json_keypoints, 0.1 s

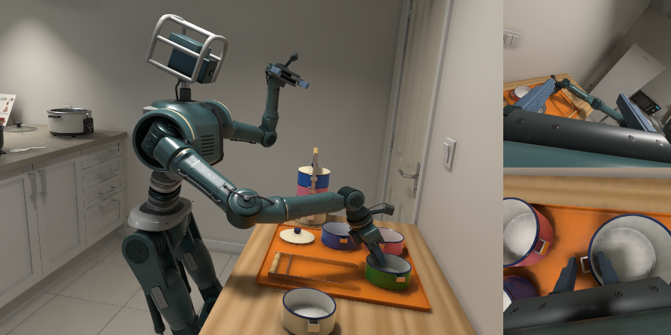R 685 -147 41, 48 17 -86, 33 -94 0, 36. L 362 207 532, 45 -89 -13, -81 -46 37, 110. Base. Camera 508 -1226 544, -19 95 -24, 98 20 5
{"right": {"points": [626.7, -167.7, 144.3, 675.1, -120.8, 41.2, 694.0, -173.8, 41.2]}, "left": {"points": [308.2, 313.0, 546.9, 309.1, 176.8, 555.6, 414.3, 236.5, 508.0]}, "base": [0.0, 0.0, 0.000]}

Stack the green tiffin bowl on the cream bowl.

{"right": {"points": [627.1, -168.2, 144.1, 675.5, -121.2, 41.0, 694.3, -174.3, 41.0]}, "left": {"points": [308.2, 313.0, 546.8, 309.2, 176.8, 555.6, 414.4, 236.5, 508.0]}, "base": [-0.1, -0.1, 0.000]}
